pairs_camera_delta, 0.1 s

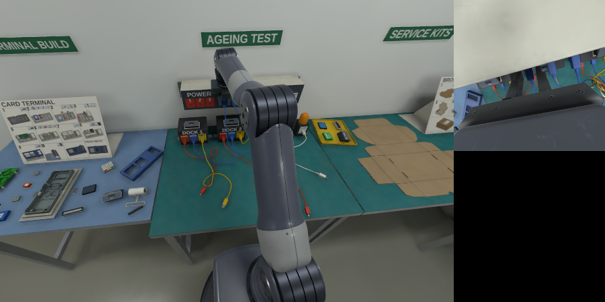R -11 -222 786, -3 38 92, 99 -8 7, 29. Base. Head -6 47. Camera 654, 0 -68 -73

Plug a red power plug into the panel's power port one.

position x=+2 y=+6 z=-30 rotation rx=+0.1 ry=+0.0 rz=+0.0 | base forward=+0 left=+0 turn_left=+0.0
